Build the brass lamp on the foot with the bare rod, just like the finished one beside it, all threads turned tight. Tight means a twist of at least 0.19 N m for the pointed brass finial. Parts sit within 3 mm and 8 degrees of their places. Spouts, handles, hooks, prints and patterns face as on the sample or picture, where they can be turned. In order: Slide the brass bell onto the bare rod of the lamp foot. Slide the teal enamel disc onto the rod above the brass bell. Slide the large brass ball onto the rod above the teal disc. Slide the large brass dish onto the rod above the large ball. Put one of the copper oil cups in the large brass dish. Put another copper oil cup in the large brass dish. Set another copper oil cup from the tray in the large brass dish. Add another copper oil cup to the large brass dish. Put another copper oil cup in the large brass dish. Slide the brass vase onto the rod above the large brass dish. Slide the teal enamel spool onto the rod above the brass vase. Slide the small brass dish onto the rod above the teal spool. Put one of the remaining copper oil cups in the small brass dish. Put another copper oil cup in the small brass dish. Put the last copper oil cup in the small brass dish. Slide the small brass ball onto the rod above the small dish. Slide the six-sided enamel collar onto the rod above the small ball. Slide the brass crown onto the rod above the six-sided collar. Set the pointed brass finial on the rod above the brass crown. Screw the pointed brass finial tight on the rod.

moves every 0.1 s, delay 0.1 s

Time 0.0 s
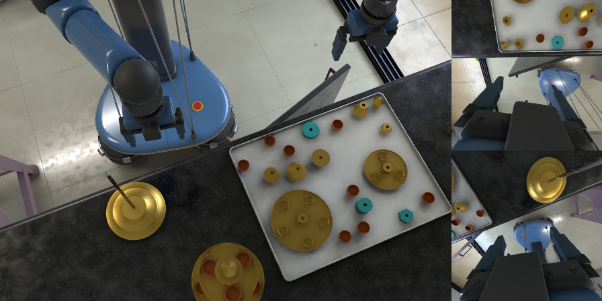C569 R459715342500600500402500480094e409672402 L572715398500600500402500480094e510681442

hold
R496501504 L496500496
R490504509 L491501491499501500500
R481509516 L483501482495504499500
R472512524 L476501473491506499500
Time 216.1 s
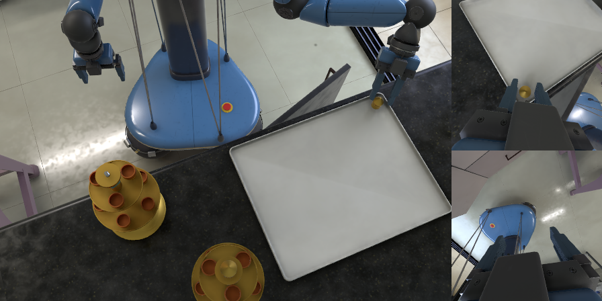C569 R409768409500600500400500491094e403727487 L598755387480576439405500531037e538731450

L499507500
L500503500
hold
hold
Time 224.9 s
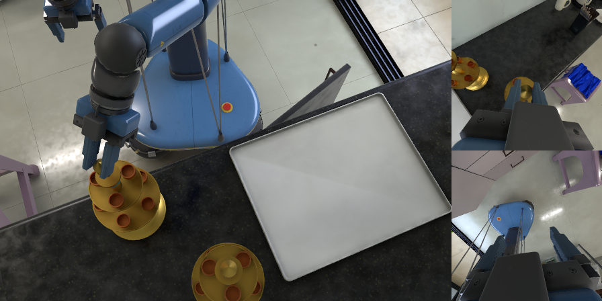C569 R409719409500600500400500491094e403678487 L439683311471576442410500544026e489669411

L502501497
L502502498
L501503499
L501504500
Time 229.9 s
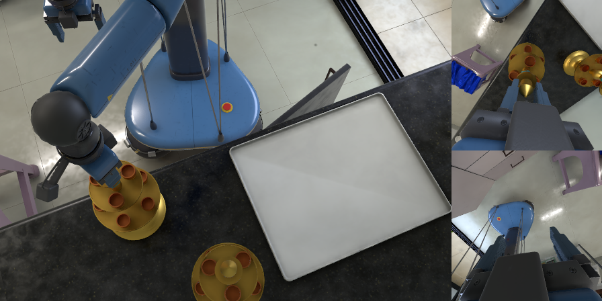C569 R409719409500600500400500491094e403678487 L441690312500600500578500437034e476631384

hold
hold
L500499500501501500488
L500499500500502500500
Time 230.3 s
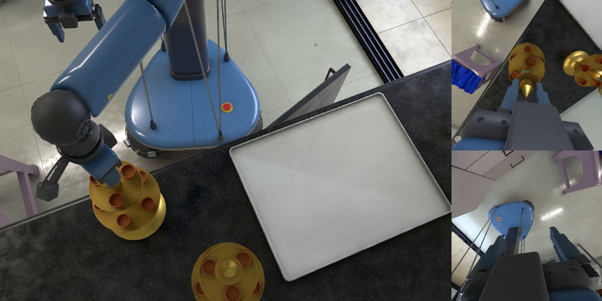C569 R409719409500600500400500491094e403678487 L441690312500600500577500437034e476631384

L500499500500504500500
L500501501500509500500
L500500500500527500500
L500500500500545500500
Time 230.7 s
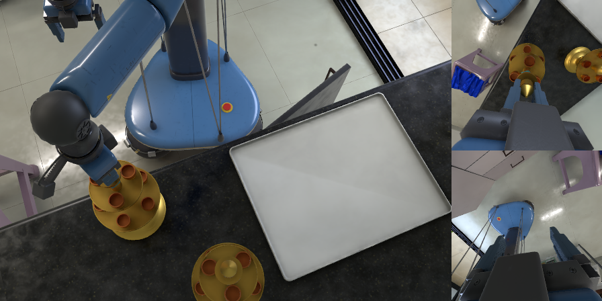C569 R409719410500600500400500491094e403678487 L441690312500600500569500427027e476631384

L501500500500553500500
L501500500500554500495
L501500499500554500500
L501500499500555500500
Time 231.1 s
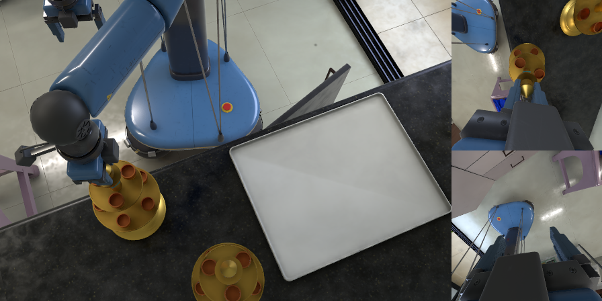C569 R408719410500600500400500491094e403678487 L441690313500600500497500400027e476631384

L501500499500555500500
L501500499500555500500
L501500499500555500500
L500500499500554500500
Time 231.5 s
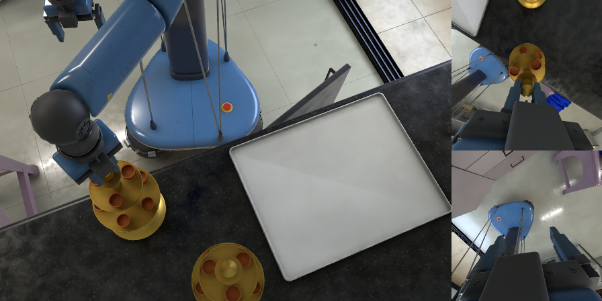C569 R409719410500600500400500491094e403678487 L441690313500600500424500435027e476631384

L500500498500554500500
L500500498500555500500
L500500498500555500500
L500500498500555500500
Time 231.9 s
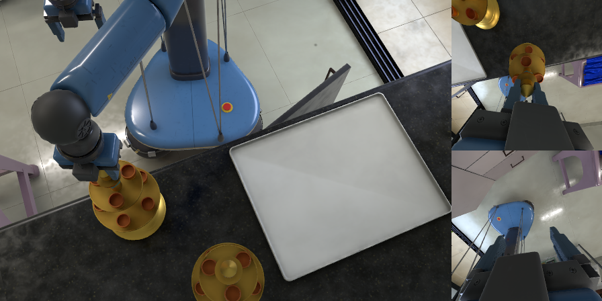C569 R409719410500600500400500491094e403678487 L441690313500600500401500512027e476631384

L500500498500555500500
L500500498500554500500
L499500498500554500500
L499500498500555500500
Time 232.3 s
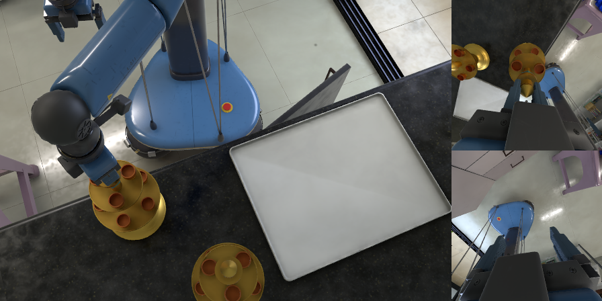C569 R409719410500600500400500491094e403678487 L441690313500600500441500581027e476631384

L499500499500555501500
L499500499500555501500
L499500499500555500500
L499500499500554500500
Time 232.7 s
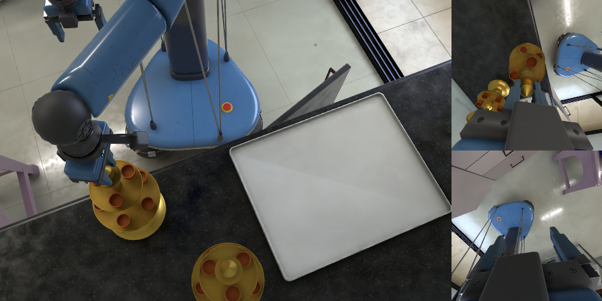C569 R409719410500600500400500491094e403678487 L441690313500600500520500598027e476631384

L499500499500554500500
L499500500500555500500
L499500500500555500500
L499500500500554500500
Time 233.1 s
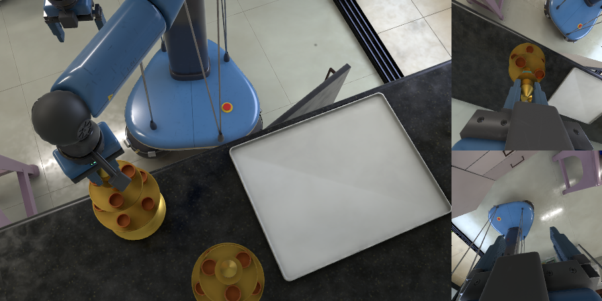C569 R409719409500600500400500491094e403678487 L441690312500600500586500552027e476631384

L499500500500555500500
L500500500500551500500
L500500500500532500500
hold
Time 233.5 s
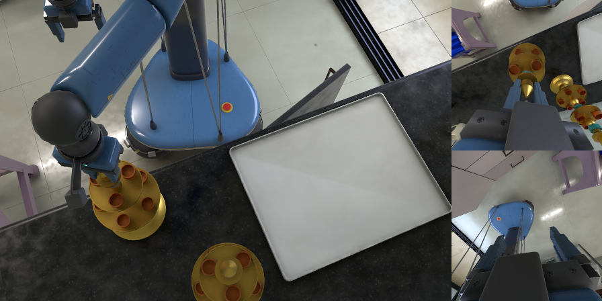C569 R409719409500600500400500491094e403678487 L441690312500600500598500479027e476631384

hold
hold
L500500500500499500510
L500500500500498500506
L500500500500496500500
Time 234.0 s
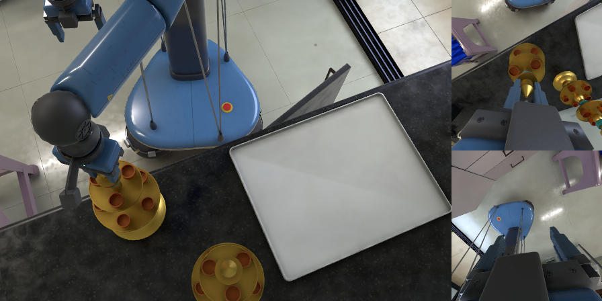C569 R409719409500600500400500491094e403678487 L441690312500600500597500476027e476631384

L500500500500490500500
L500499500500473500500
L500499500500455500500
L500500500500447500500
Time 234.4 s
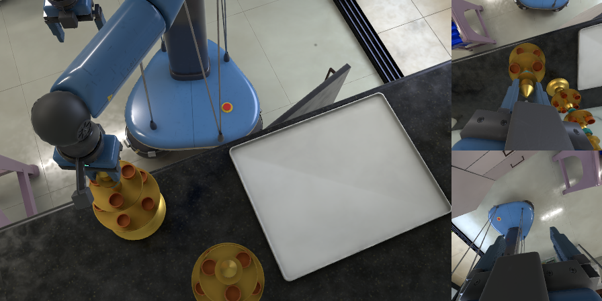C569 R409719409500600500400500491094e403678487 L441690312500600500600500505033e476631384

L500500501500445500500
L500499500500445500500
L500500500500445500500
L500500500500445500500
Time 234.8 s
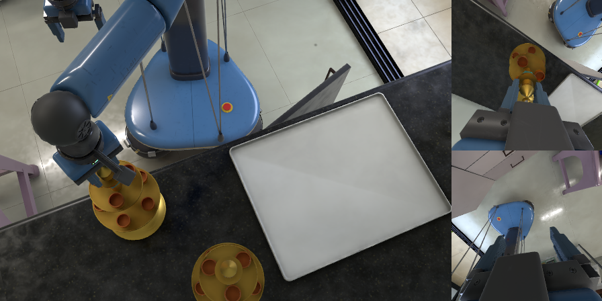C569 R409719409500600500400500491094e403678487 L441690312500600500564500577033e476631384

L500500501500446500500
L500499500500446500500
L500500500500445500500
L500500500500445500500
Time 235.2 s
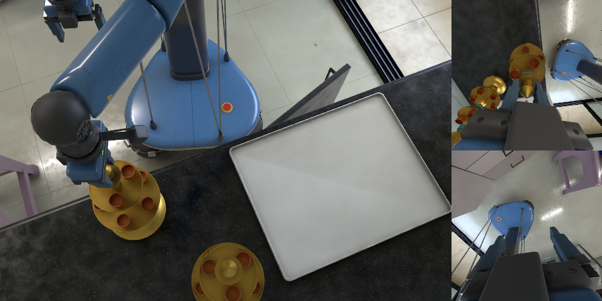C569 R409719409500600500400500491094e403678487 L441690312500600500486500599033e476631384

L500500501500445500500
L500499500500445500500
L501500500500445500500
L501499500500446500500
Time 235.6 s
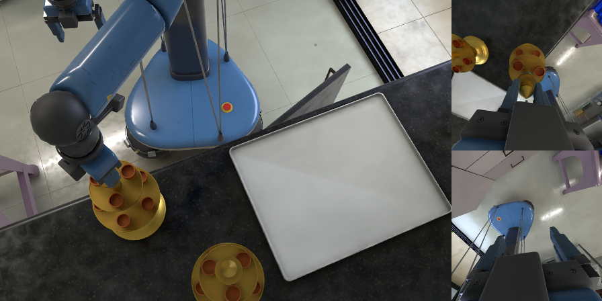C569 R409719409500600500400500491094e403678487 L441690312500600500417500556033e476631384

L500500501500445500500
L500500500500445500500
L500500500500445500500
L500499500500445500500
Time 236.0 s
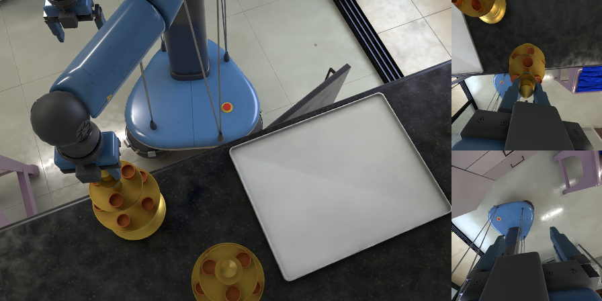C569 R409719409500600500400500491094e403678487 L441691312501600500403501478033e476630384

L500500501500445500500
L500500500500446500500
L500500500500445500500
L500499500499445500500
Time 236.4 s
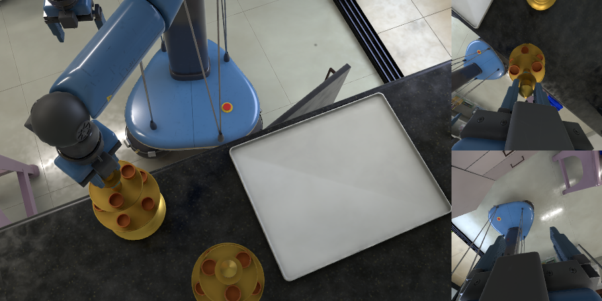C569 R409719409500600500400500491094e403678487 L441691312500600501451501413033e476630384

L500499500499445500500
L500500500500445500500
L500500500500445500500
L500500500500445500500
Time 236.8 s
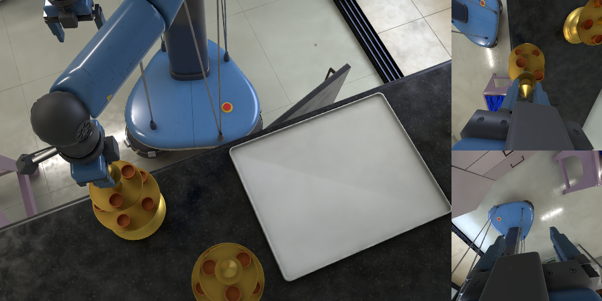C569 R409719409500600500400500491094e403678487 L441691312500600500531500405033e476630384

L500500501500449500500
L500499500500468500500
hold
hold
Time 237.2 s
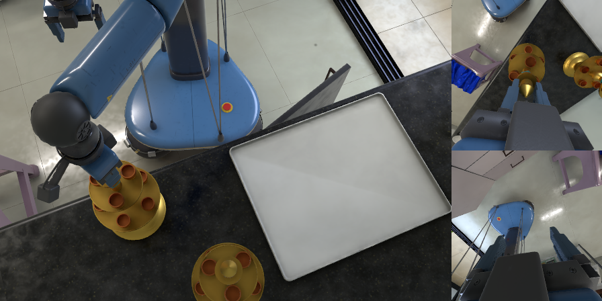C569 R409719409500600500400500491094e403678487 L441690312500600500579500439033e476630384

hold
L500500501500501500489
L500500501500502500500
L500500500500504500500
L500500500500510500500
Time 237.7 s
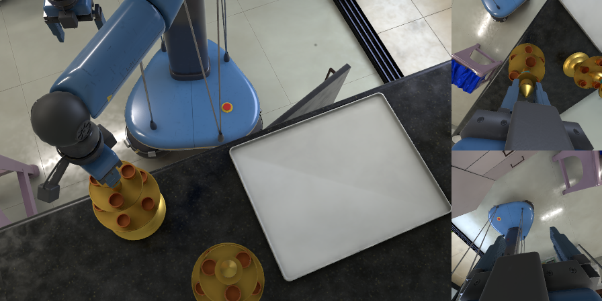C569 R409719409500600500400500491094e403678487 L441691312500600500578500438033e476630384

L501499500500527500500
L501500500500545500500
L501500500500553500500
L501500500500555500500
